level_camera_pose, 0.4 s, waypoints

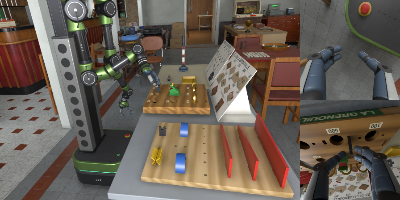R 15 440 1231, 50 87 -1, 14 -7 99, 18, tips 0 -18 145, 12 18 147, -12 17 146. L -272 903 1708, 20 97 -15, -97 17 -18, 40, tips 0 29 146, 12 -28 147, -12 -28 147. Base. Camera 1284, -3 40 91, 100 7 0
R504610558550587499514493599018t500500500i500500500m500500500 L432726677520597485403517482040t500500500i500500500m500500500 B500500500

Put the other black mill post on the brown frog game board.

R504601537 B500499500
